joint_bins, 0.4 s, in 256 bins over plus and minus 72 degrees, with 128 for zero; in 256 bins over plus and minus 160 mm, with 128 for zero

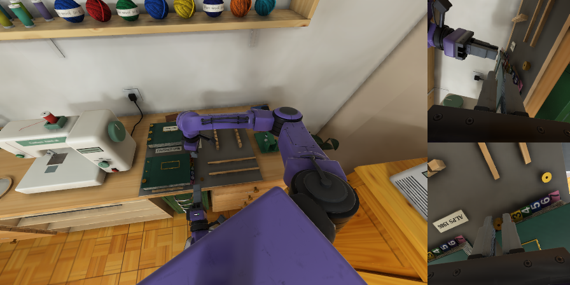R joints 71 45 99 108 -69 -108 45, 467 -150 845, 0 0 -100, -78 62 0, 15. L joints -1 23 101 113 111 -66 -157, 318 -82 827, 91 -41 0, -4 -9 -99, 13. Torso joints 718. Base. Head -31 54. Camera 112 -39 1425, 51 -31 -81, -52 -85 0

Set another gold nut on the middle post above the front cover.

129 110 129 116 129 123 107 25 128 128 128 128 128 128 128 36 129 128 128 128 128 128
